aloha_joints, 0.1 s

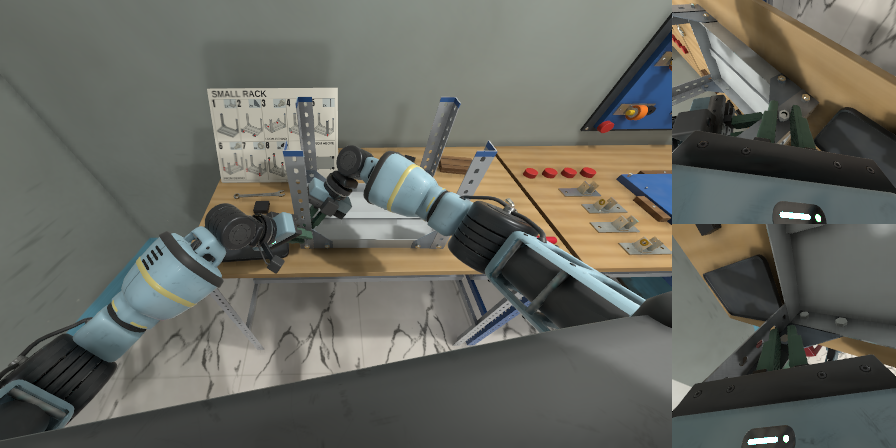R joints 81 12 -65 52 96 -74 -146, 578 -12 80, -13 62 -77, -14 -78 -61, 12. L joints 60 22 -54 92 55 -59 49, 542 1 77, 33 -62 -71, 14 78 -61, 18. Torso joints 478. Base. Head -10 49. Camera 140 -13 576, 65 -11 -75, -17 -99 0
[1.041, 0.380, -0.934, 1.611, 0.966, -1.021, 0.849, 0.16, 1.407, 0.213, -1.136, 0.914, 1.675, -1.296, -2.541, 0.11, 0.478, 0.000, 0.000, 0.000, -0.172, 0.850]

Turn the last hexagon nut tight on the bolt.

[1.008, 0.399, -0.906, 1.611, 1.030, -0.950, 0.814, 0.16, 1.407, 0.214, -1.136, 0.919, 1.676, -1.295, -2.538, 0.00, 0.478, 0.000, 0.000, 0.000, -0.175, 0.850]
